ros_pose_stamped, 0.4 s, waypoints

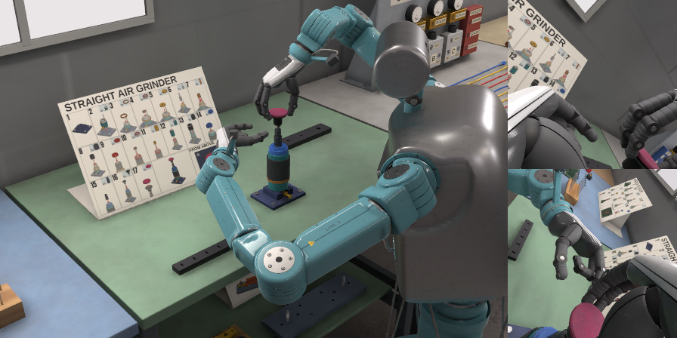R 476 0 240, 0 -1 -100, 82 58 0, 42, tips 15 18 125, 24 74 125, 7 76 126. L 515 61 213, -53 -85 -3, -85 53 0, 26, tips 15 -18 124, 15 -75 126, 6 -44 74. Base. Camera 55 1367 861, 29 -83 -48, -94 -33 -1
right_pose: {position: {x: 0.4755, y: -0.0002, z: 0.2404}, orientation: {x: 0.459, y: 0.888, z: -0.001, w: 0.003}}
right_gripper: {position: 0.0420}
right_thumb: {thumb_x: 0.0149, thumb_y: 0.0182, thumb_z: 0.1247}
right_index: {index_x: 0.0242, index_y: 0.0739, index_z: 0.1253}
right_middle: {middle_x: 0.0067, middle_y: 0.0765, middle_z: 0.1261}
left_pose: {position: {x: 0.5150, y: 0.0607, z: 0.2125}, orientation: {x: 0.350, y: -0.625, z: 0.339, w: 0.610}}
left_gripper: {position: 0.0264}
left_thumb: {thumb_x: 0.0155, thumb_y: -0.0181, thumb_z: 0.1244}
left_index: {index_x: 0.0150, index_y: -0.0753, index_z: 0.1259}
left_middle: {middle_x: 0.0061, middle_y: -0.0436, middle_z: 0.0740}
base: {forward: 0.0000, left: 0.0000, turn_left: 0.000}

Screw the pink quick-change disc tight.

right_pose: {position: {x: 0.4754, y: -0.0001, z: 0.2422}, orientation: {x: 0.459, y: 0.888, z: -0.001, w: 0.004}}
right_gripper: {position: 0.0493}
right_thumb: {thumb_x: 0.0150, thumb_y: 0.0136, thumb_z: 0.1247}
right_index: {index_x: 0.0243, index_y: 0.0792, index_z: 0.1253}
right_middle: {middle_x: 0.0067, middle_y: 0.0814, middle_z: 0.1260}
left_pose: {position: {x: 0.5148, y: 0.0607, z: 0.2126}, orientation: {x: 0.350, y: -0.625, z: 0.339, w: 0.610}}
left_thumb: {thumb_x: 0.0156, thumb_y: -0.0178, thumb_z: 0.1242}
left_index: {index_x: 0.0148, index_y: -0.0749, index_z: 0.1259}
left_middle: {middle_x: 0.0065, middle_y: -0.0430, middle_z: 0.0737}
base: {forward: 0.0000, left: 0.0001, turn_left: 0.000}
